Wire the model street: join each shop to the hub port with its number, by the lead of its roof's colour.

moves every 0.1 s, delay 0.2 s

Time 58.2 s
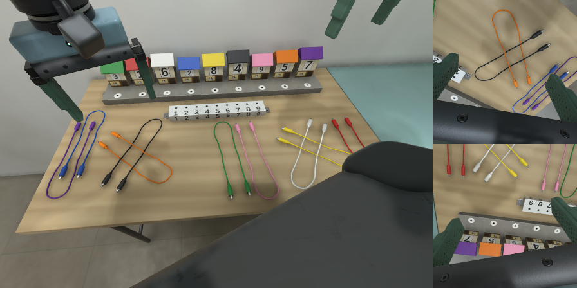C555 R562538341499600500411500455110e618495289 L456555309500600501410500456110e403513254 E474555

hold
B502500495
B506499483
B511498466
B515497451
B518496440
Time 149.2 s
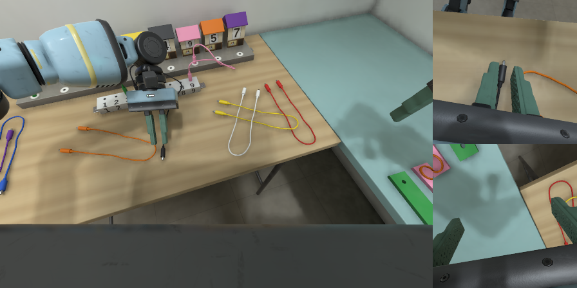C560 R596567304499600509400500492110e642538242 L463603307508564424400500490017e408544296 E500560

L500512499
L500506499
hold
hold
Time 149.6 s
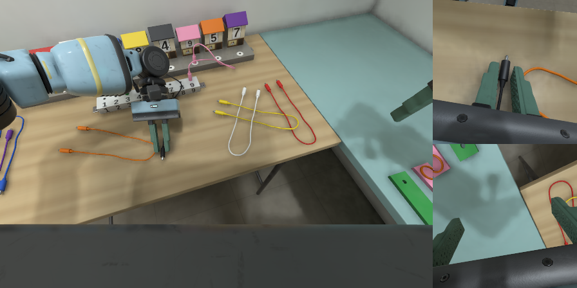C560 R596567304499600509400500492110e642537242 L463608306508564424401500490017e409546296 E500560

L500501500500500500483
hold
hold
hold
hold
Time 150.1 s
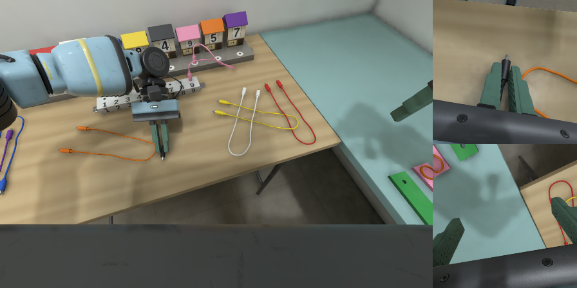C560 R596567304499600509400500492110e642538242 L463608306508564424401501490010e409546296 E500560

hold
L500487500501500501500
L500473502502500501500
L500465511506499501500
L500466520511499501500
L500475526515498502500e498473499
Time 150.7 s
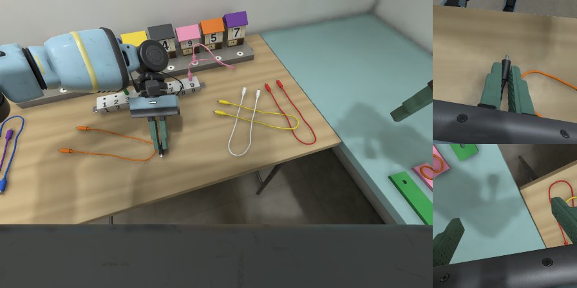C560 R596567304499600509400500492110e642538242 L463601307508566426401500490010e407541295 E500560

L500486529516498502500e502477500
L500491530517498502500
L500492530518498502500
L499492530518498503500
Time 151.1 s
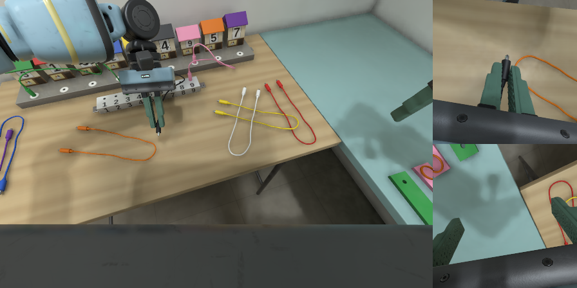C560 R596567304499600509400500492110e642538242 L463591320507583445401500487010e407531295 E500560

L499492531517498503500
L500492531517497503500
L499492531518497503500e501486498
L499493530518498503500e502485498
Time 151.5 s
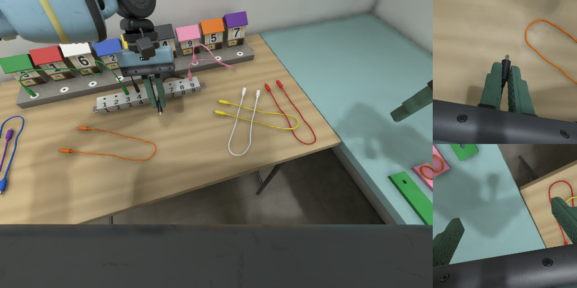C560 R596567304499600509400500492110e642538242 L463587332505594466401500484010e408526295 E500560

L499495530517498503500
L499496531517498504500
L499497531517498504500
L499497530517498504500
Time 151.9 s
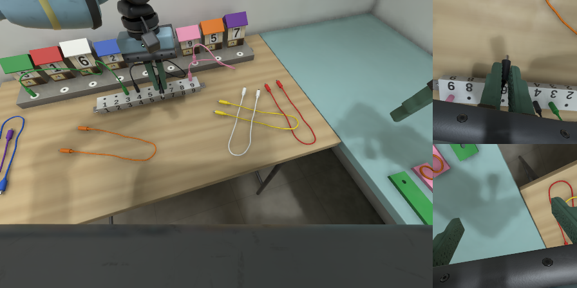C560 R596567304499600509400500492110e642538242 L463585347501600495402500479010e410521295 E500560

L498497530517498504500
L498497531518497504500e506492500
L499497531518497504500
L499497530517498504500
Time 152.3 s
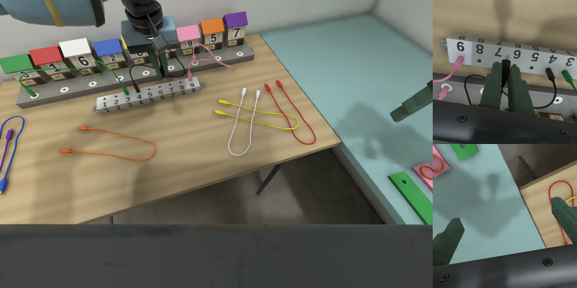C560 R596567304499600509400500492110e642538242 L462583359495598517403500476010e412518295 E500560

L498496530517498505500
L498496530517498505500
L499497530517498505500
L498505530516498505500e513505504
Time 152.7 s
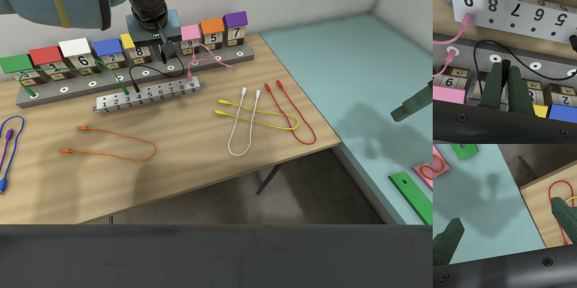C560 R596567304499600509400500492110e642537242 L461582372488590541404499473010e416518296 E500560

L498515528515498504500e516509506
L498523519510499503500
L499527508505500501500
L500518502
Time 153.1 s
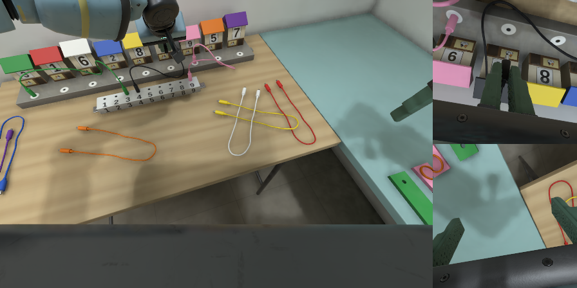C560 R596567304499600509400500492110e642538242 L461586384481578560405500470010e422522298 E500560

L500507500500500500500
hold
L500500500
L499501500
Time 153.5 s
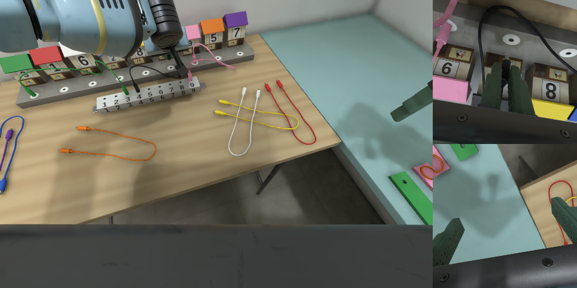C560 R596567304499600509400500492110e642537242 L461592386481576562405500470010e422525299 E500560

L499504500
L498508500
L499510500
L499511500
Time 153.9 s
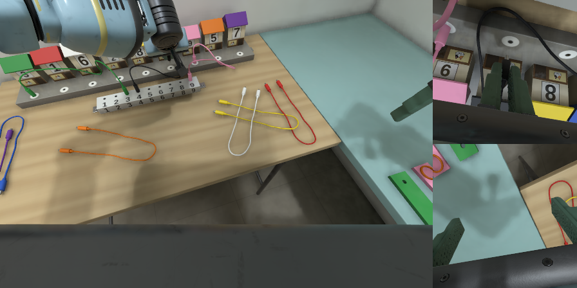C560 R596567304499600509400500492110e642538242 L460593386480576562405500470010e422526299 E500560

L500511499
L500509499
L500507500
L500507500
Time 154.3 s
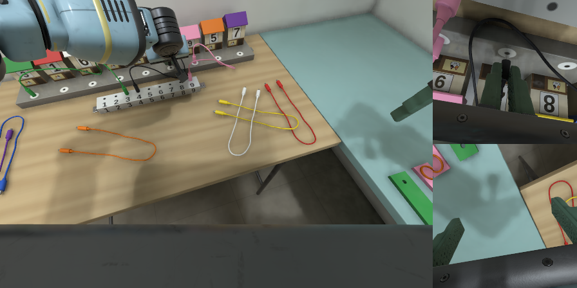C560 R596567304499600509400500492110e642538242 L460598385481576562405500470010e422528299 E500560

hold
hold
hold
L499509500
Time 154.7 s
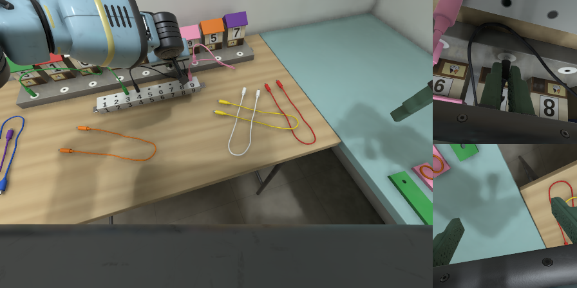C560 R596567304499600509400500492110e642538242 L460599386480576562405500470010e422529299 E500560

L499514500e503505501
L499518500e505507502
L499521500
L500519500
L500518499
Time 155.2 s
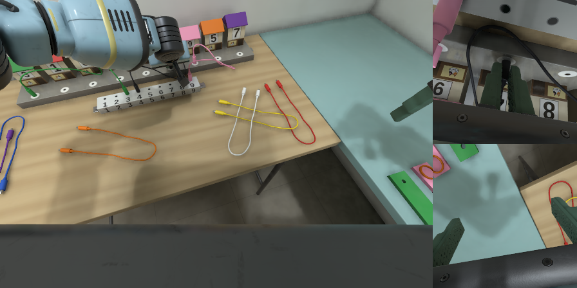C560 R596567304499600509400500492110e642538242 L460600386480575563405500469010e423530300 E500560

L500513499
L500509499
L500504499
L500500499
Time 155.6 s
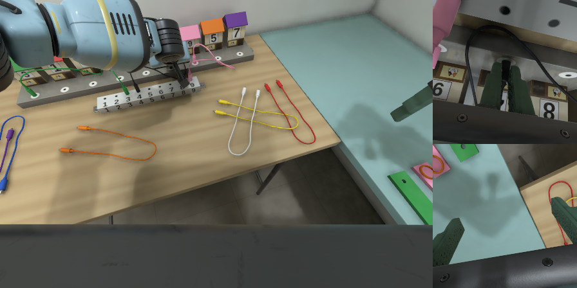C560 R596567304499600509400500492110e642538242 L460600386480574564405500469010e423530300 E500560

L500499499
hold
hold
L500499499500500500510
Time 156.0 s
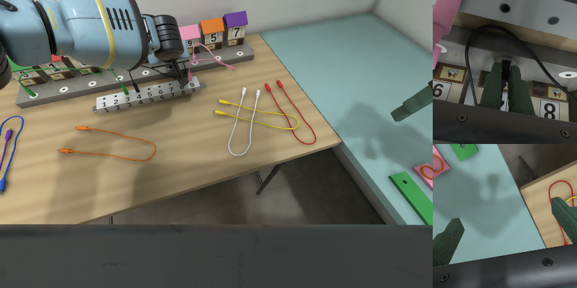C560 R596567304499600509400500492110e642537242 L460600386481576562405500470010e423529299 E500560

hold
hold
L500499500
hold
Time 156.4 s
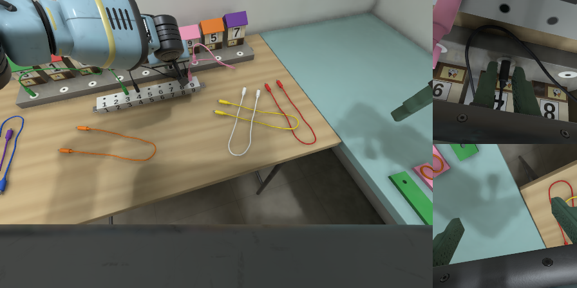C560 R596567304499600509400500492110e642537242 L460600386481576562405500470020e422529299 E500560

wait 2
L503491489
L507479478
L508466474e491470494
L508460474499500500500e491468492
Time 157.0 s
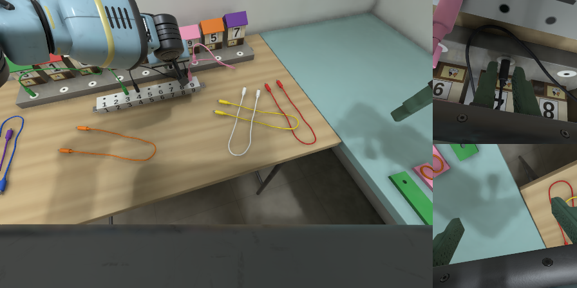C560 R596567304499600509400500492110e642537241 L461597382481576562405500470020e420525298 E500560

L505459476497503499500e486471490
L501465478494507499500e481476488
L496478482491510498500e478486489
L494493485489513497500e477496491
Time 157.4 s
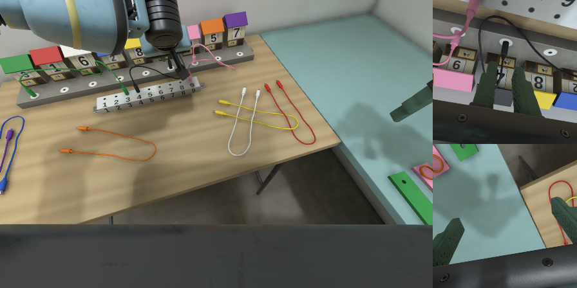C560 R596567304499600509400500492110e642538242 L464581371483578561404500473020e413513294 E500560

L492502486488514498500e477502492
L492503486488514499500e482503494
L492503486488514499500e484503494
L491503486489514500500
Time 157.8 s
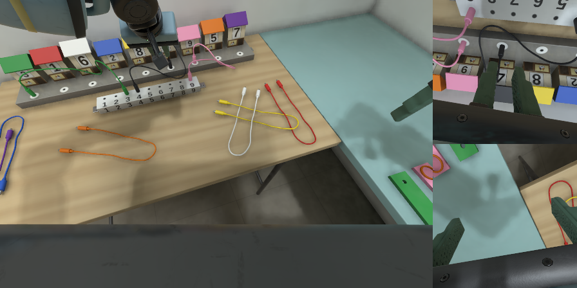C560 R596567304499600509400500492110e642537242 L461578364496587549400500492020e404512290 E500560

L490503486489514501500
L491503486488515501500
L491502486488515502500
L490502485489514502500
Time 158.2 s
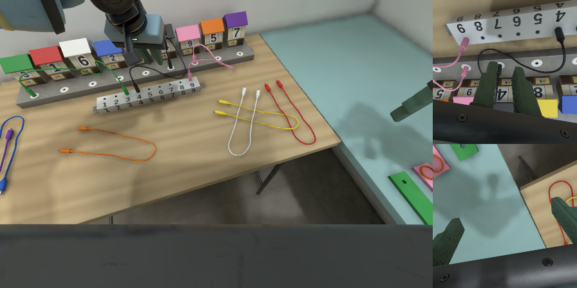C560 R596567304499600509400500492110e642538242 L457579358505594534401500514020e399514288 E500560

L489502486489514503500
L489502486489514504500
L490502485489514505500e502500501
L489502485489514505500e503498501
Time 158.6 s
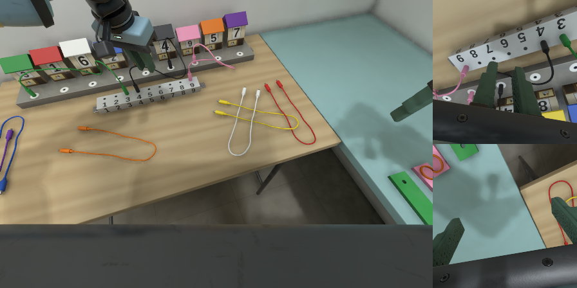C560 R596567304499600509400500492110e642538242 L453580352506599516406500535020e397516288 E500560

L488501486490514505500
L488501487490514506500
L488501486491514507500
L488501486491514507500
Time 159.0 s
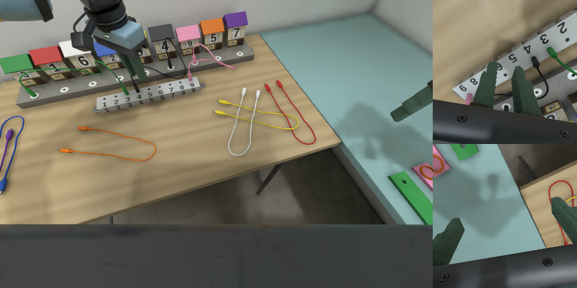C560 R596567304499600509400500492110e642538242 L447580345499600498418501557020e398516288 E500560

L487501487491514507500
L487502487492514508500
L487503487492514509500
L487502487492514509500
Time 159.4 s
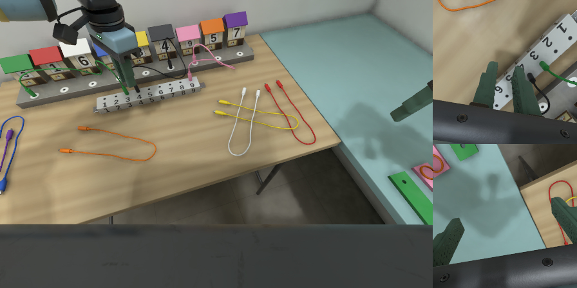C560 R596567304499600509400500492110e642538242 L442581340488599487430501571020e399516289 E500560

L487503488493514509500e505495501
L487503488494514509500
L487502488494515510500
L486502489495515511500
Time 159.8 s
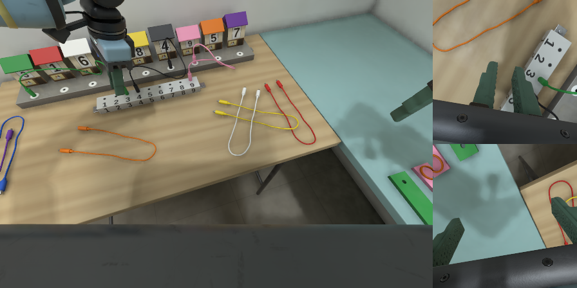C560 R596567304499600509400500492110e642538242 L436582334472594481446501584020e401515289 E500560

L486502489496514510500
L487502489496514510500
L487502489496514511500
L487502490497514511500
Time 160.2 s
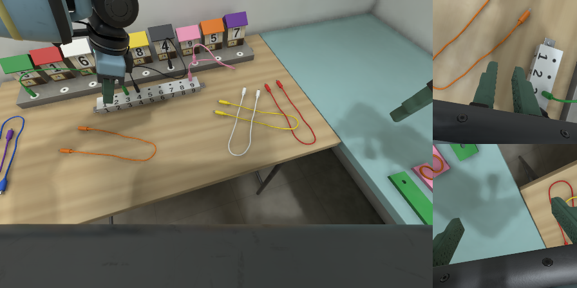C560 R596567304499600509400500492110e642538242 L430583329454587483466500594020e401514289 E500560

L487502491498514511500e502494499
L487503491498514511500
L487509493499514511500
L488515496499514511500
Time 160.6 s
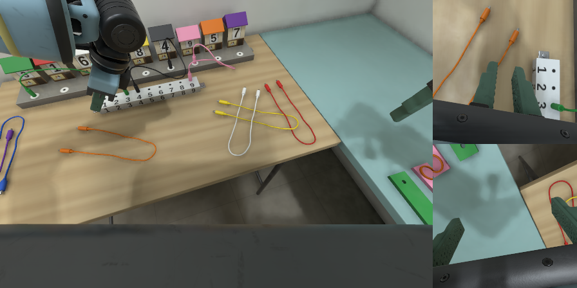C560 R596567304499600509400500492110e642538242 L425584325437577492487500599020e401512289 E500560

L490519499500512510500
L492518501500509508500
L495511501500505504500
hold
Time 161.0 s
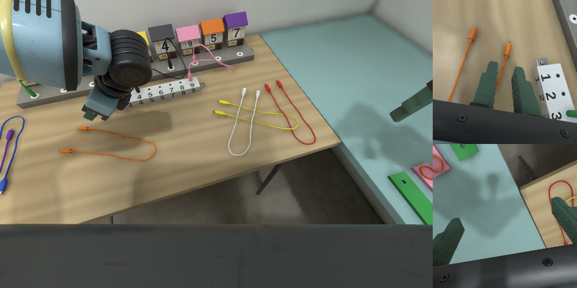C560 R596567304499600509400500492110e642538242 L420591323425566505506500600020e403515291 E500560

L500501500
hold
hold
hold
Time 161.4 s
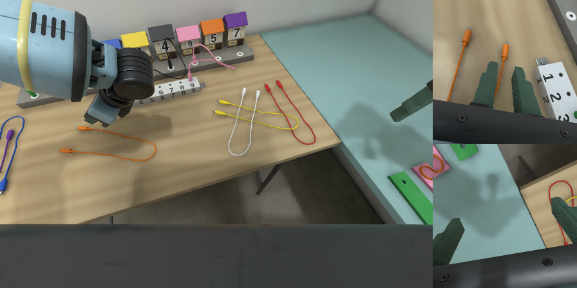C560 R596567304499600509400500492110e642538242 L419593324424565507509501600020e403516291 E500560

L491502501501500500504
L481505502
L473508503e486500493
L471510504500501500500
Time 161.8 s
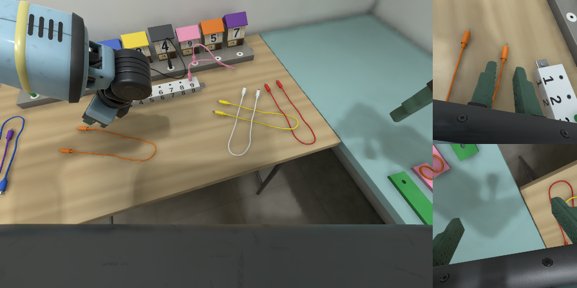C560 R596567304499600509400500492110e642538242 L415594324424564507509500600024e400516290 E500560

L475515503
L482521502e489516498
L490522501e491522500
L496520500e496519502
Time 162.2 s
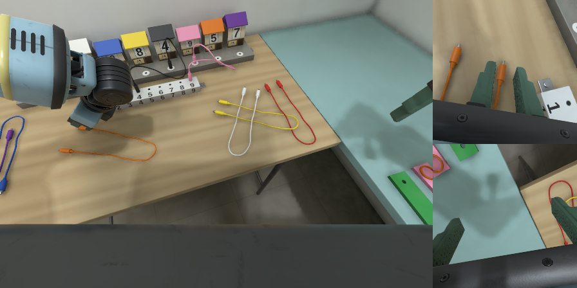C560 R596567304499600509400500492110e642538242 L404600326424564508510500600024e395519288 E500560

L499516500e500513503
L499511501
L499506500
hold
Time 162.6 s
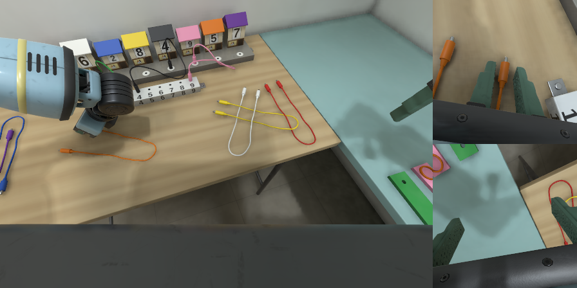C560 R596567304499600509400500492110e642538242 L403608326424564508510500600024e394526288 E500560

hold
L500501500
L500502500
L500502500
hold
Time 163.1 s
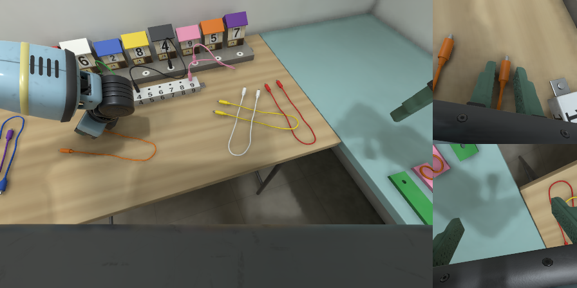C560 R596567304499600509400500492110e642538242 L403608326424564508510500600024e394526288 E500560

hold
L500502500500500500476
hold
hold
hold
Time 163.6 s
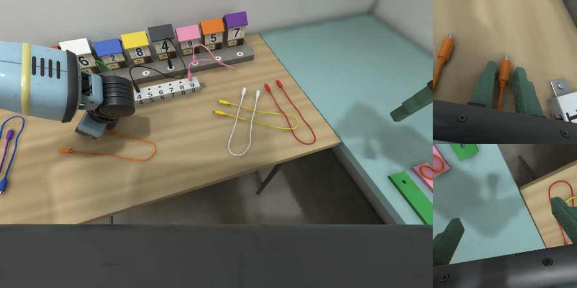C560 R596567304499600509400500492110e642538242 L403608326424564508510500600011e394526289 E500560

hold
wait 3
L500486500
L501471501499499498500
L505466502499494495500
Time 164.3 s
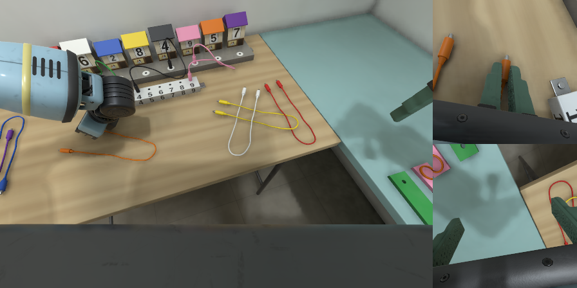C560 R596567304499600509400500492110e642538241 L403604326424564508510500600010e393525288 E500560

L509470503499489492500
L511480505500487489500
L512491505501486488500e500496499
L513497505501486488500
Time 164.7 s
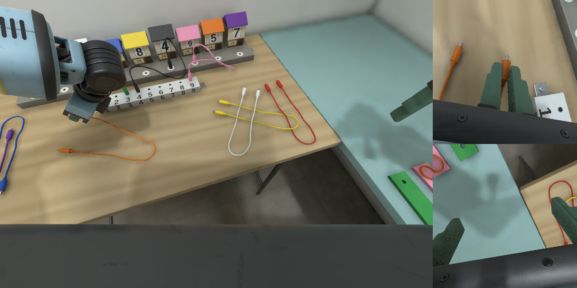C560 R596567304499600509400500492110e642538242 L406594327431573498497500600010e391519285 E500560

L513497506502486488500
L513497506502486488500
L513497506503486488500
L513497506504487489500
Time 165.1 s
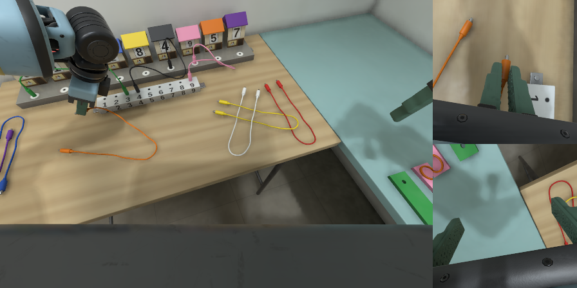C560 R596567304499600509400500492110e642538242 L412592329448584486475500597010e391520285 E500560

L513497507504487489500
L513496507505486489500
L513496507506486489500
L513496508506486490500e496500497
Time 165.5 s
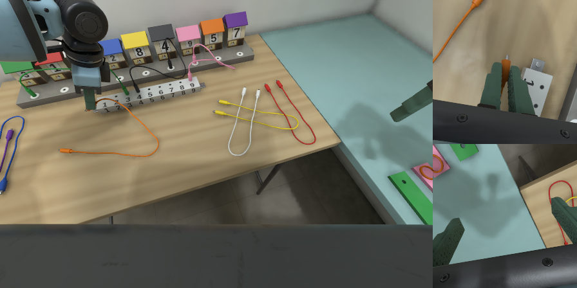C560 R596567304499600509400500492110e642538242 L418591332466592483456500590010e389521284 E500560

L514496508506486490500e497497497
L514496509507486490500e494499495
L513497509508486490500
L512499508508486491500
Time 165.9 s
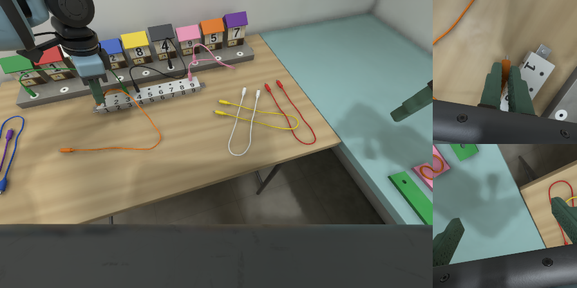C560 R596567304499600509400500492110e642538242 L424589336484598487438500579010e387521283 E500560

L513498509508487492500
L513498509509487492500
L512498510510486492500
L511499510510486493500
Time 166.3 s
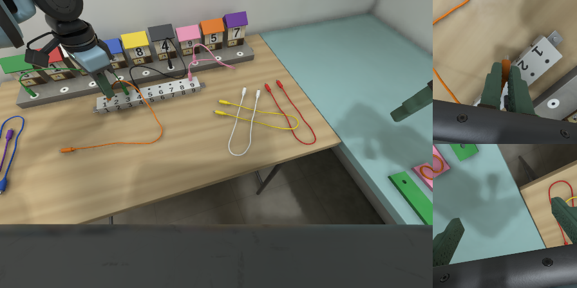C560 R596567304499600509400500492110e642538242 L430588340500600499422500562010e384522281 E500560

L511499510510486493500
L512499510510487494500e495498495
L511498510511487495500
L511497510511486495500
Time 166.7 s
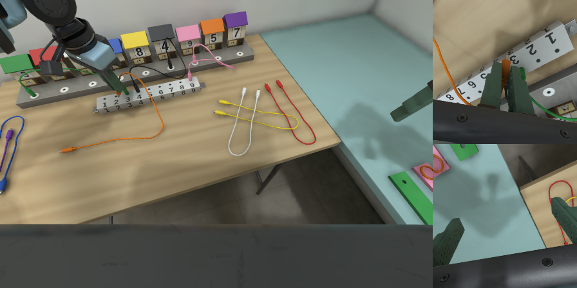C560 R596567304499600509400500492110e642538242 L435587345508598516410500544010e381522278 E500560

L510498510511486495500
L510498511512486497500
L509498511512486497500
L510497510512486498500
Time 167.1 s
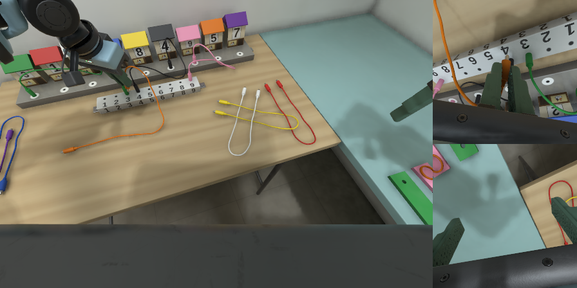C560 R596567304499600509400500492110e642538242 L439586349509594532404500527010e380522277 E500560

L509498510511486498500
L509498510512487499500e508496506
L508498510512487500500
L508500511512486500500
